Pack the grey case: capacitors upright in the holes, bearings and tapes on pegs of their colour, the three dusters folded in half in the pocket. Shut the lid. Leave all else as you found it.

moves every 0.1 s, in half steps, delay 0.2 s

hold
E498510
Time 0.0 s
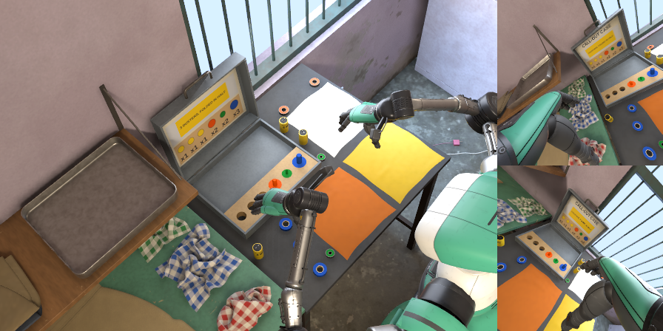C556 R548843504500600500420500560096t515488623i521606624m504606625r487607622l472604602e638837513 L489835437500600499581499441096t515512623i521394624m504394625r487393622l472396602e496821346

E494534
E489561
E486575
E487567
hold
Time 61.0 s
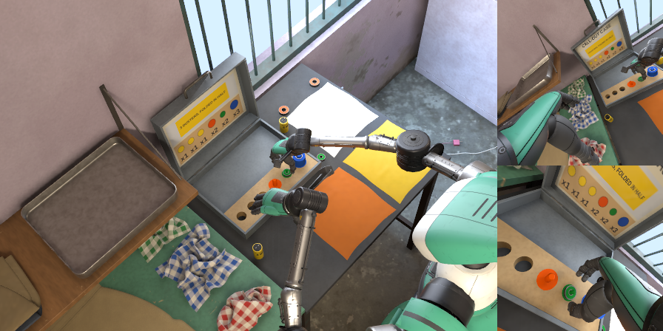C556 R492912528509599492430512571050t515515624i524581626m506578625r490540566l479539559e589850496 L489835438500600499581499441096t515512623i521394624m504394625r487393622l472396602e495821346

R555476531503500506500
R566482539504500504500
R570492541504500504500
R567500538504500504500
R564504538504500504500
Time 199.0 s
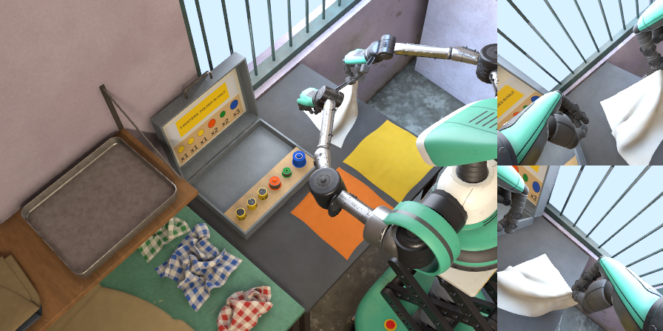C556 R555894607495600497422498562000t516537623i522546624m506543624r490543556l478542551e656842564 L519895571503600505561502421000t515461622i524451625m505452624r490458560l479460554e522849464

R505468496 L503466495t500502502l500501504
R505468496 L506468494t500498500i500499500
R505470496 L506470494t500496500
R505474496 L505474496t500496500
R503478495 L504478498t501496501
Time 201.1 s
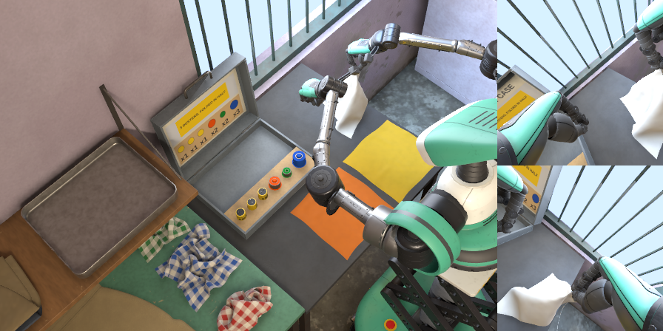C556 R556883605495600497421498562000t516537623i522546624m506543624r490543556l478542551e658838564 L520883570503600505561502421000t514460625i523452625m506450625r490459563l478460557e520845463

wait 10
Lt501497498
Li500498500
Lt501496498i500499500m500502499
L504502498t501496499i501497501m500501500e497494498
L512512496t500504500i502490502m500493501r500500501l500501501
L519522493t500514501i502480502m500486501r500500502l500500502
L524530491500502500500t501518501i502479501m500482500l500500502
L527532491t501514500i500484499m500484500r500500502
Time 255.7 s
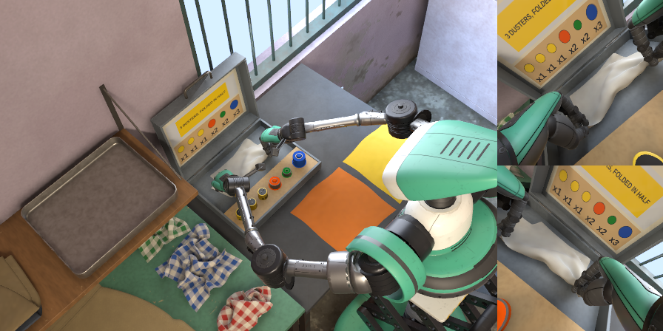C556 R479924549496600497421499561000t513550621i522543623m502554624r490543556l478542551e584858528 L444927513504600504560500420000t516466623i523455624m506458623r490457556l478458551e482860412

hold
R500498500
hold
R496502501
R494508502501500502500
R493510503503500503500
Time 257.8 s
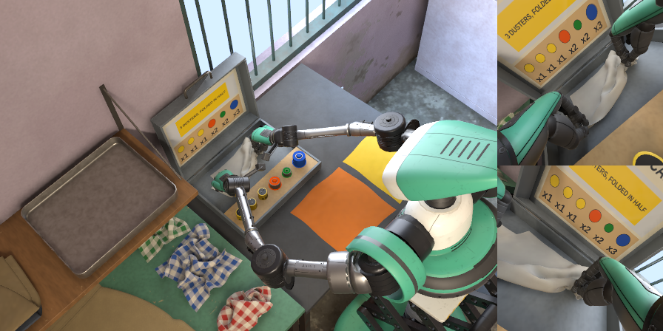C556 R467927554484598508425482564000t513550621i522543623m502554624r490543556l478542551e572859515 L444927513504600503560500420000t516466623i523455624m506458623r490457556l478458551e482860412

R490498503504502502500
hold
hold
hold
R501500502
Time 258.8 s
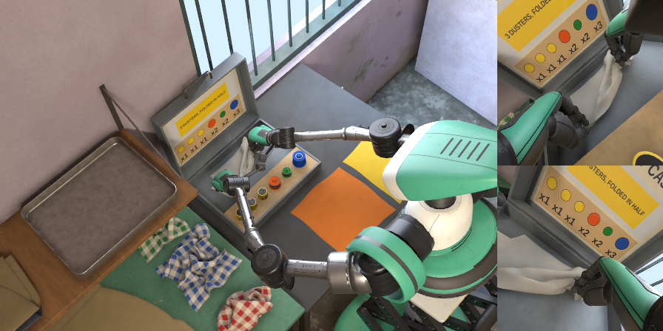C556 R465926555483598511426480564000t513550621i522543623m502554624r490543556l478542551e571859513 L444927513504600504560500420000t516466623i523455624m506458623r490457556l478458551e482860412

R521496494495496494500
R519498492495496494500
R519498492495496494500
R519498492495496494500
R521498491495496494500
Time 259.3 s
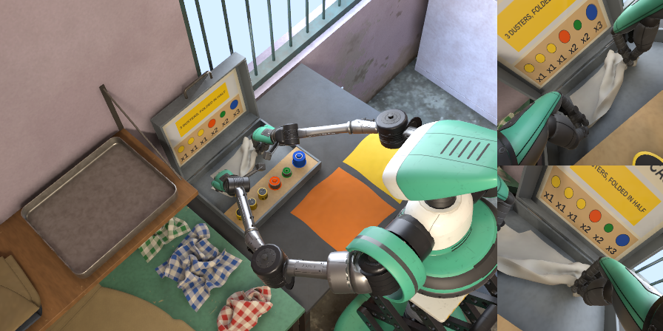C556 R470926553487599505423487562000t513551621i522544623m501555625r490543556l478542551e577859521 L444927513504600504560500420000t516466623i523455624m506458623r490457556l478458551e482860412

R522498490494496492500
R521498488494498492500
R520500489495498494500
R518502491495498497500
R519504492495500497500
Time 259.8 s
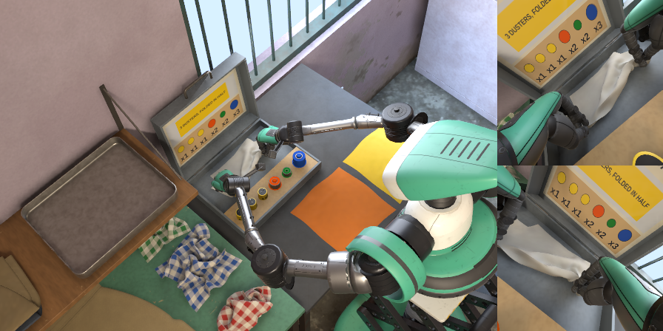C556 R476925550493600500421494561000t513552621i522544623m501555625r490543556l478542551e581858526 L444927513504600504560500420000t516466623i523455624m506458623r490457556l478458551e482860412

R518504491496500495500
R515504490496500495500
R514504491
R512504493497500497500
R509502495
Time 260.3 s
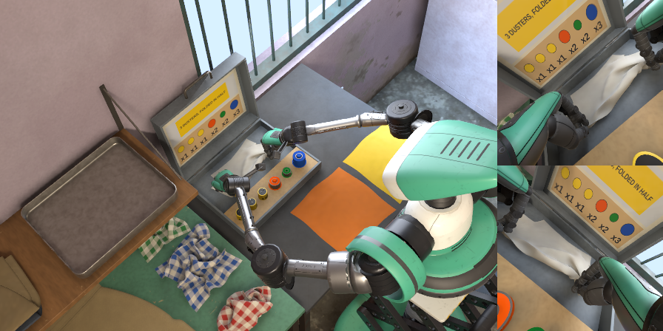C556 R481927548496600497421499561000t513552621i522544623m501555625r490543556l478542551e585859528 L444927513504600504560500420000t516466623i522455624m506458623r490457556l478458551e482860412

hold
hold
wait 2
R500500500t506523486i497489495m504485492 L502502499t502477491i497510495m499506495r500500501
R500502500t504506496i500502500m504495496r500499503l500500502 L502504499t501488496i500498500m500494500r500501502l501501503
R500504500t502483503i502517502m505509500r500499504l501498504 L502504499t500503500i502482503m501483502r500502506l501503505
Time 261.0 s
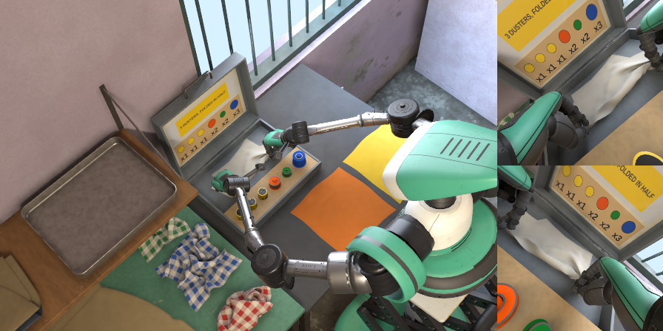C556 R481927547497600496421500561000t513552621i522544623m501554624r490543556l478542551e585859529 L445927513504600504560500420000t516466623i522454624m506458623r490457556l478458551e482860412

Rt502474504i502522502m505515501r500498506l501497507 L502504499t499510501i502478501m501479502r500503507l501502507
Rt501469505i502521501m504515501r500499504l500498504 Lt498514502i501479500m500477502r500501507
R502500499t503475503i501515501 L502500499t499509501i500490499m500486501l500500504
Rt500492500i500507500m501504500r500500502l500500502 Lm500494501r500500502
Ri500505500r500500502 Li500501500r500500501
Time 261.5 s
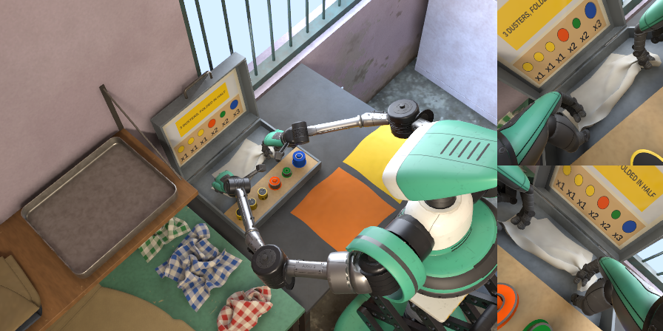C556 R481927547497600496421500561028t516526624i524567625m507570625r490541562l478539557e585859529 L445928512504600503560500420031t515476624i524430625m506430625r490460565l479461559e482861412

Ri500504500r500500502 Lr500500501
Rr500500502l501500501
Rt499494501m500499500 Lt500499500
Rt499493501
Rt499492501i499501500
Rt499491501m500499500
Rm500498500
Rt499490502m500498501
hold
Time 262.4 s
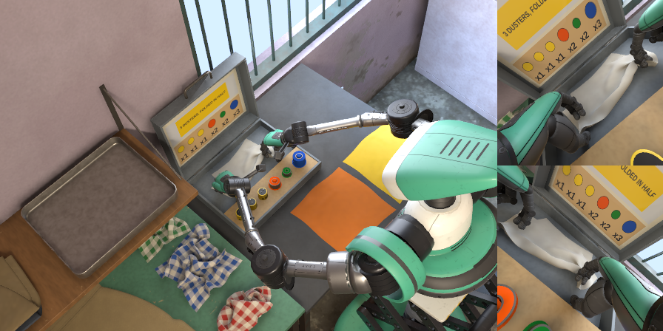C556 R481927547497600496421500561029t515526625i523570625m507569626r490540566l479539559e585859529 L445928512504600503560500420030t515475624i524431625m506431626r490460566l479461560e482861412

Rt499490501
Ri501501501m499499500
Rt499491500
hold
Rt499490500i501500500m500500499
R505494496 L502490499
R505482496i500499500 L502480499
R505472496t499489501 L502470499
R504466499 L500466497
R504464502t500495501 L499464496
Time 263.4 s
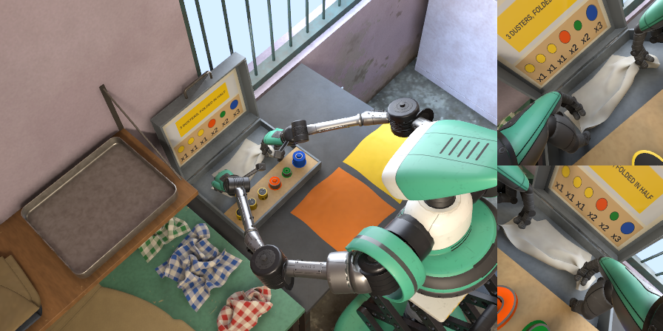C556 R481924547497600496421500561034t514521624i524570626m506569625r490540566l479539559e586857530 L445925512504600503560500420030t515475624i524431625m506431626r490460566l479461560e481859411

R505464503 L498464494
R508462507t501505500 L495464494
R510462510t501508499 L494464489
R514464511 L491466486
R517466515 L488466482
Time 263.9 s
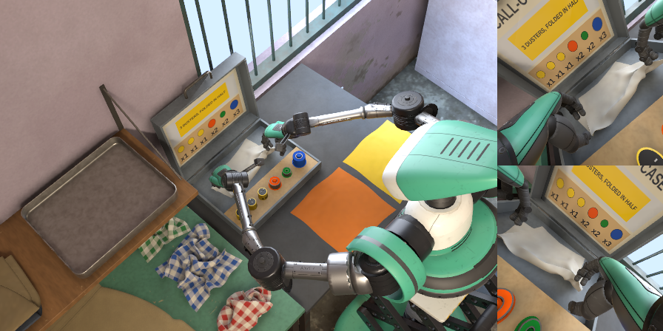C556 R483915548497600496421500561034t515520625i524569626m506569625r490540566l479539559e589853533 L444915511504600504560501420030t515475624i524431625m506431626r490460566l479461560e480856408

R520466515t500502500 L488468479
R521470516e524496514 L487470477
R521474516 L489474480
R520480515 L489478480
R514486511 L491486486
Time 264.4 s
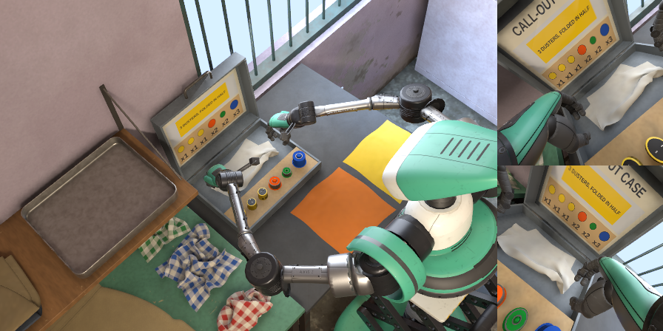C556 R488906553497600497421500561030t515524625i524569626m506569625r490540566l479539559e595851537 L440907505504600504560501420030t515475624i524431625m506431626r490460566l479461560e478853403

hold
L499498498
hold
hold
R502498499t506502500i500506500m500502501
Rt530516497i501522500m501512503r500497507l500500502
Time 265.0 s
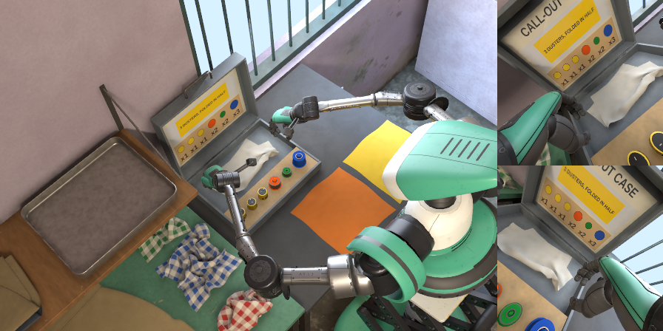C556 R490905554497600496420500561030t515524625i524569626m506569625r490540566l479539559e596850538 L439905503504600504560500420030t515475624i524431625m506431626r490460566l479461560e478852401

Rt548536484i502550490m500545501r498509536l499500516
Rt545553467i502559478m499563491r493553554l492524541
Rt518560456i501544478m498562480r493597529l482567535
Rt495547463i500523484r494594495l480580509
Rt487527480i500509492m499515489r499547485l488552492
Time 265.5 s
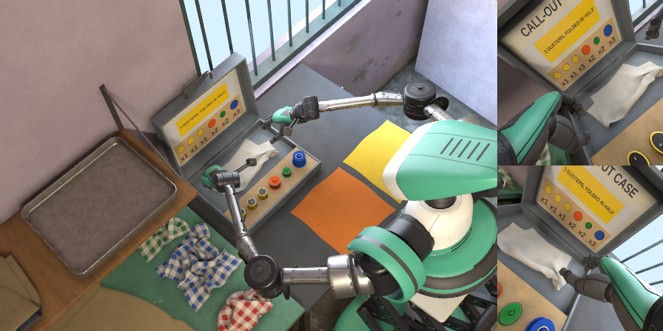C556 R490905554497600496421500561041t571576595i526631609m505632619r484588622l472562601e597850538 L439905503504600504560500420030t515475624i524431625m506431626r490460566l479461560e478852401

Rt490510493m500506494r500511492l498516491
Rt497496507i501494505m500474514r501489508l501501499
Rt492488514i502484513m500418511r503445516l503476511
Rt485482517i503478516m501396471r506407488l512435501
Rt478480515i501477514m501424443r506416449l517426470
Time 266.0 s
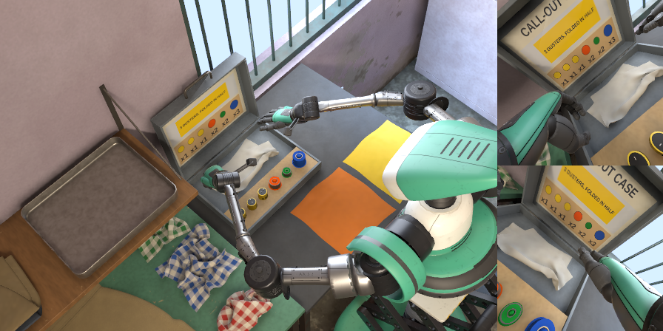C556 R490905554497600496420500561012t556597582i527633607m505615625r484620615l461610596e597850538 L439905504504600503560500420030t515475624i524431625m506431626r490460566l479461560e478852401

Rt482487507m501472450r503456442l512450454
Rt489496501i500492504l507486461
Rt497498499m500500493r501500491
Rt500498499m500501495r500501495l501501494
Lt506498501i500494501m500499500
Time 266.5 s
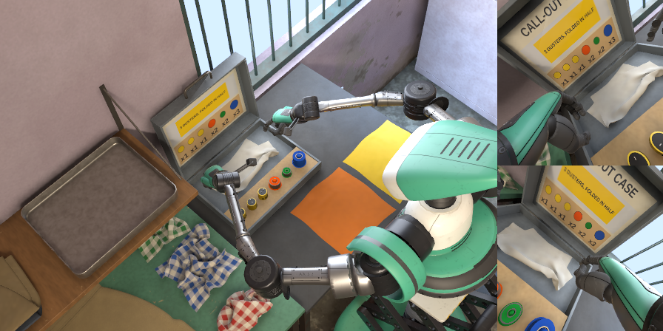C556 R490905554497600496421500561000t533580595i529610621m506539568r490536562l478537557e597850538 L439905504504600504560500420030t515475624i524431625m506431626r490460566l479461560e478852401

Lt531483497i502473499m500486504r500501508l500500501
Rt499500500 Lt548464484i503450490m500453501r498488538l499499519
Lt545446467i502442478m499435489r493443553l492475541
Lt517440456i501456476m498440478r493400524l481432534
Lt491452464i500476482r494409494l482420505
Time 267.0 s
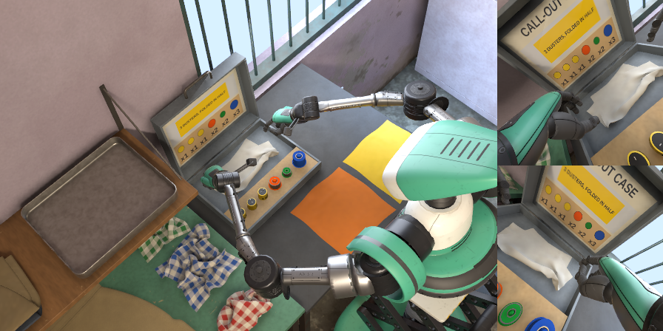C556 R490905554497600496421500561000t533578594i529610622m506540564r490537559l478537554e597850538 L439905503504600503560500420044t564443611i526383617m506387628r488448606l478459581e478852401

Lt487476481i500492492r499459485l489450491
Lt491493496i500499500m499494495r500491493
Lt497505507i501509508m500526515r501511508l500499500
Lt493512514i502516513m500582511r503558515l502522511
Lt484518516i502523516m501605472r507596486l512565502
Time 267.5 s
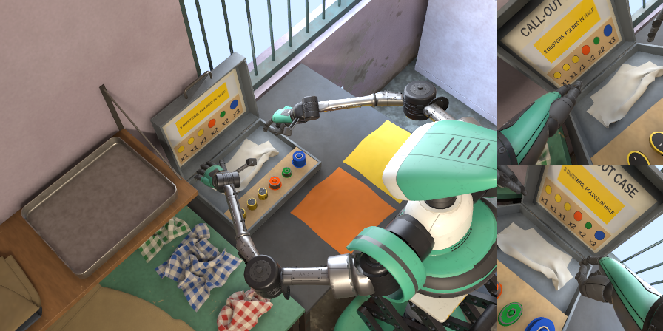C556 R490905554497600496420500561000t532578594i529610622m506540564r490537559l478537554e597850538 L439905504504600504560500420026t558400578i527362603m504356611r483364606l461385593e478852401

Lt478518511i501520512m501576443r506583451l516576471
Lt483510505m501528450r504540440l511550453
Lt491506503i500508504l507515463
Lt497502500m500500493l503500484
Lt499503500m500499495r500500496l501499495
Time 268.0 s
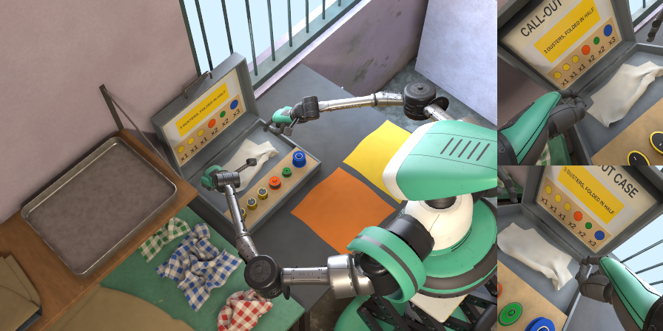C556 R490905554497600496420500561000t532578594i529610622m506540564r490537559l478537554e597850538 L439905503504600503560500420000t534419594i529388620m506461569r490463562l477463560e478852401

R500504500 L499504506
R501512502501502502500 L499512514500500503500l500500498
R503518500504504502500 L498520523502500506500
R504522502507504502500 L497524528502500506500
R501524502507504502500 L497528531502500506500e505506532
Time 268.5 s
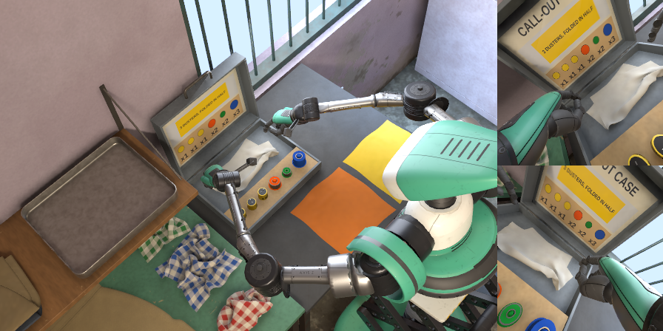C556 R490907554496600498421498562000t532578594i529610622m506540564r490537559l478537554e597851538 L439908506502600504560502420000t533422594i529390622m506460564r490463558l478463554e478853404

R501526502507504502500 L495528532502500506500
R501526502507504502500 L492526532503500507500
R504524502504504502500 L494526531502500509500
R504522502504504502500 L497526528
R503520500506504501500 L497522525502500506500
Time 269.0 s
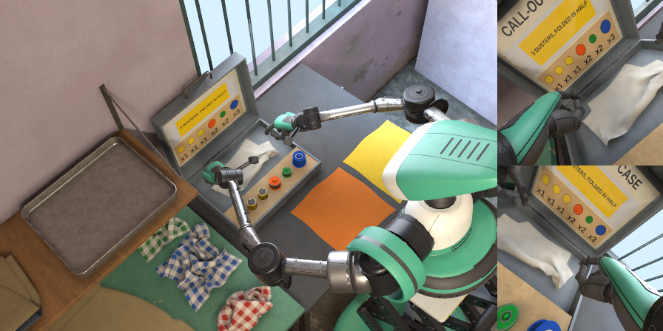C556 R491914555495600504424494564000t532578594i529610622m506540564r490537559l478537554e597854538 L437915515496600506559507420000t533422594i529390622m506460564r490463558l478463554e480856413

R500514500504502502500 L498514517
L499506506
hold
hold
R502500499
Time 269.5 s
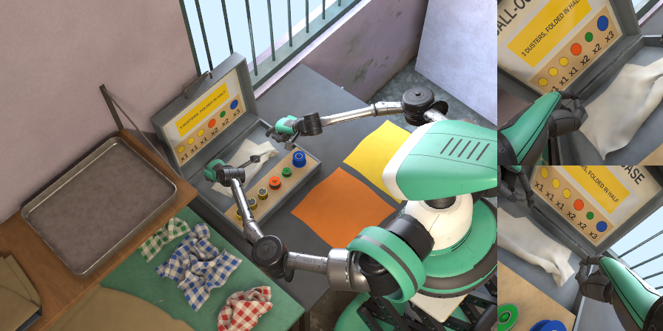C556 R491917555494600506425491566000t532578594i529610622m506540564r490537559l478537554e597856537 L436919519494600507559509420000t533422594i529390622m506460564r490463558l478463554e482858417

R500508500 L500506500
R500516500 L500514500
R498522501 L498520501
R498524501 L498522501
R497526500 L500524500
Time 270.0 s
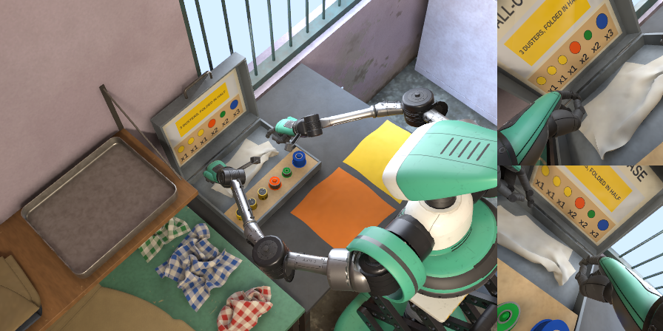C556 R491920556494600506425491566000t532578594i529610622m506540564r490537559l478537554e596857536 L436921519494600506559509420000t533422594i529390622m506460564r490463558l478463554e483859418

R499526498 L500524500
R500524500 L498520501
R498518501 L500516503
R500510500 L500510500
hold
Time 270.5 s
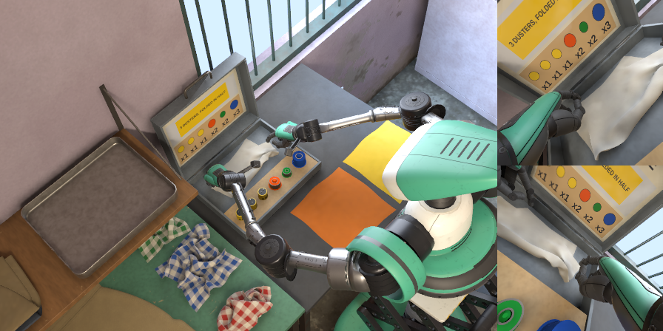C556 R490927556494600506425491566000t532578594i529610622m506540564r490537559l478537554e595859535 L436927519494600507559509420000t533422594i529390622m506460564r490463558l478463554e485861420

hold
R500498500
hold
hold
hold
L500500500
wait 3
R500500500 L500500500
R500504500 L500504500
R500506500 L500506500
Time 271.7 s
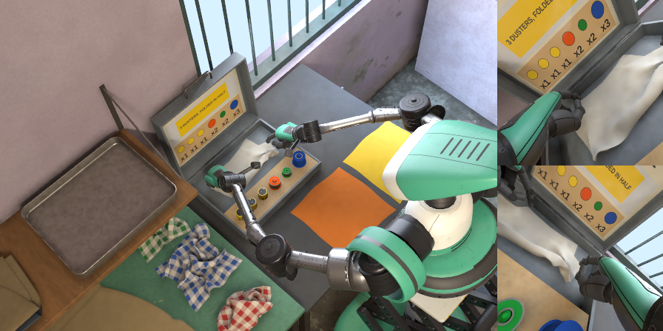C556 R490927556494600506425491566000t532578594i529610622m506540564r490537559l478537554e595860535 L436928519494600507559509420000t533422594i529390622m506460564r490463558l478463554e485861420

R500506500 L500506500
R502506499 L500506500
R502506499 L502506499
R500506500 L502506499
R499506498 L500506500
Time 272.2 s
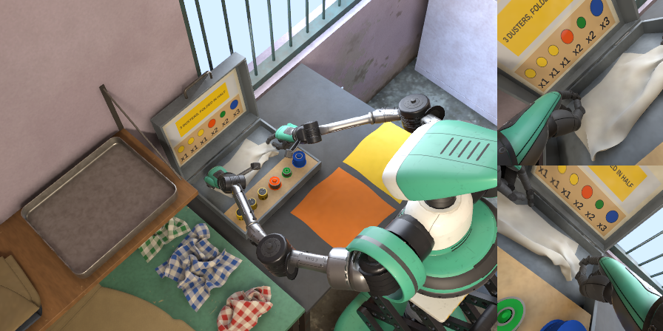C556 R490929556494600506425491566000t532578594i529610622m506540564r490537559l478537554e595860534 L436930519494600507559509420000t533422594i529390622m506460564r490463558l478463554e485862421

R502506499 L500506500
R501506502 L500506500
R501506502 L500504500
R502498499 L500498500
hold
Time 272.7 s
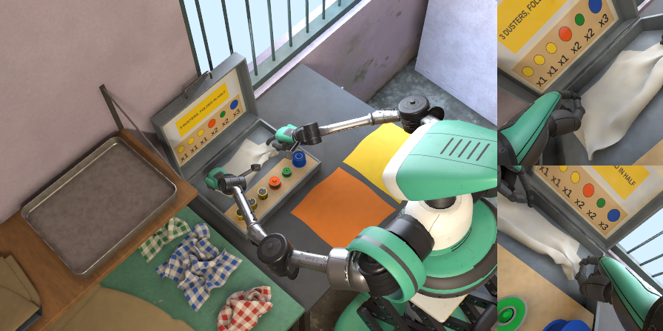C556 R490930556493600507425491566000t532578594i529610622m506540564r490537559l478537554e594861534 L436932519494600507559509420000t533422594i529390622m506460564r490463558l478463554e486863421

hold
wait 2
R500500500
hold
R500500500
hold
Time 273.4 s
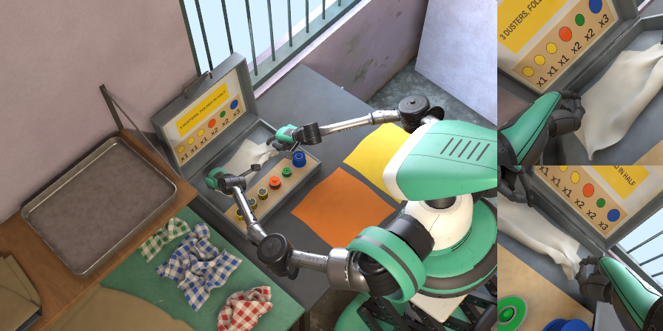C556 R490930556494600506425491566000t532578594i529610622m506540564r490537559l478537554e594861534 L436931519494600507559509420000t533422594i529390622m506460564r490463558l478463554e486863421

R500502500 L501500502
Rr501501500 L501502502
R500502500 L500502500
hold
hold
L500502500
Rr499500500
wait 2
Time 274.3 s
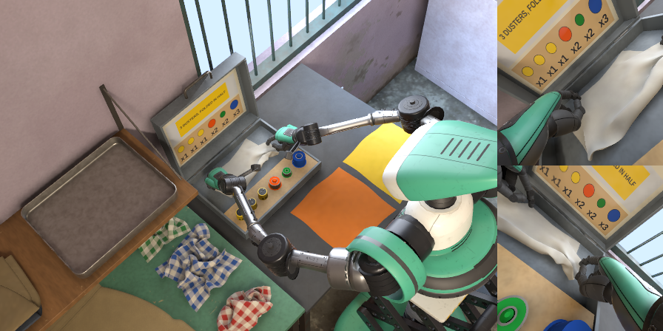C556 R490930556494600507425491566000t532578594i529610622m506540564r490538559l478537554e594861534 L436932519494600507559509420000t533422594i529390622m506460564r490463558l478463554e486863422

Li500500499
R496502501 L499502498
R491500502r500499500 L498502494
R488500502 L497500493
R487498503 L497500493i500501501
R487498503 L497500493
R486498501 L495502491
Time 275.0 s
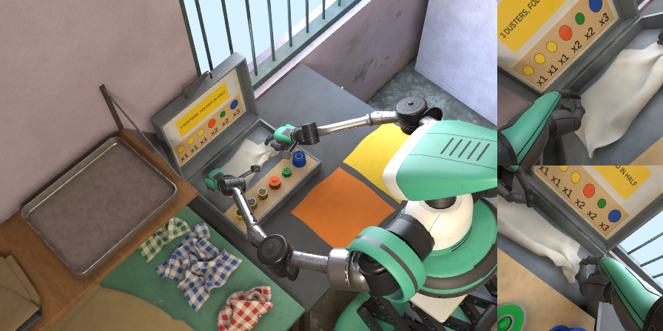C556 R488930556494600506425491566000t532578594i529610622m506540564r490537559l478537554e592861532 L435932518494600507559509420000t533422594i529389620m506460564r490463558l478463554e486863420

R483498501r500501500 L495502491i499502501
R484500503 L495502491
R484500503 L495502491
R483500504 L497502490
R481502502 L496502488i498503502
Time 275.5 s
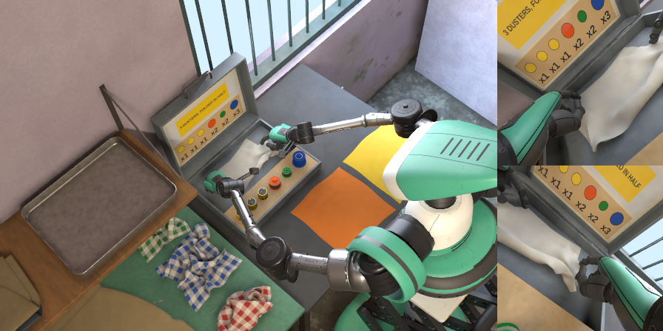C556 R484930557494600506425491566000t532578594i529610622m506540564r490538559l478537554e587861529 L434932516494600507559509420000t533422594i530389621m506460564r490463558l478463554e485863419

R481502502 L493502488
R481502502 L494502489i498504502
R483500504 L495502491i499503501
R483500504 L495502491
R483500501i501501499 L495502491
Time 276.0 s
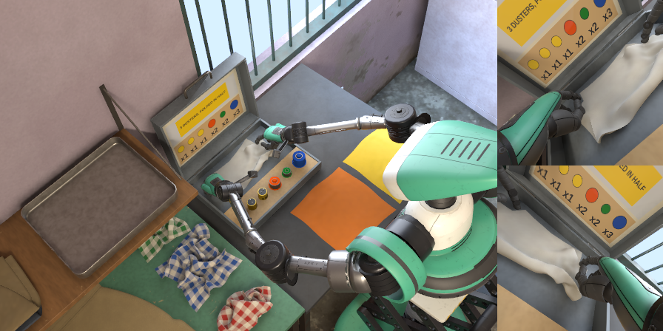C556 R479930558494600506425491566000t532578594i528610622m506540564r490538559l478537554e582861525 L433932513494600507559509420000t533422594i528390622m506460564r490463558l478463554e484863416

R483498501 L495502491i500501500
R483498501 L494502489
R484498503 L494502489
R485498504 L497500490i499503501
R485500504 L498500491
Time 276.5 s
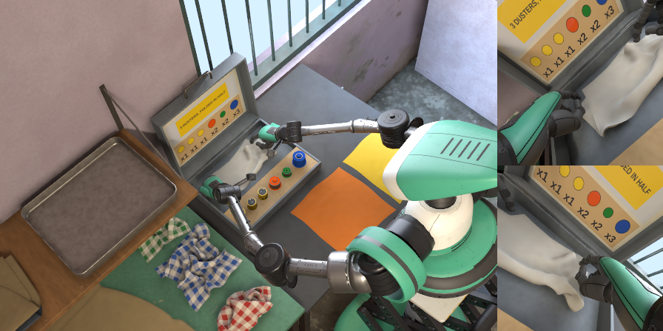C556 R475930558494600506425492566000t532578594i529610621m506540564r490538559l478537554e576860519 L432932511494600507559509420000t533422594i529389621m506460564r490463558l478463554e483863414

R487500503i499499501 L497502493
R488500502 L498502494i499503501
R488500502 L498500494
hold
R497500500503502500500 Li499503501
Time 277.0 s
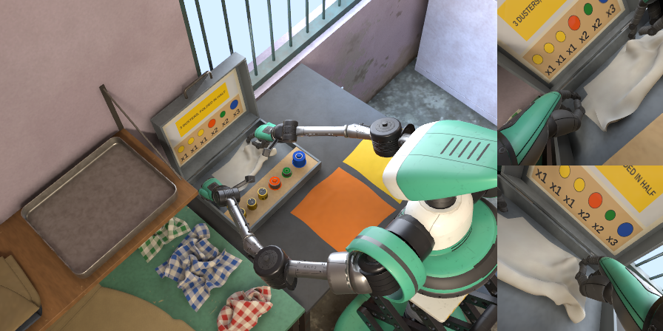C556 R472931559494600505425492566000t532578594i528610622m506540564r490538559l478537554e568859510 L431932509494600507559509420000t533422594i529390621m506460564r490463558l478463554e483863412

R501500502 L500502500
R501500502500500500500
hold
hold
R499490498 L502490499
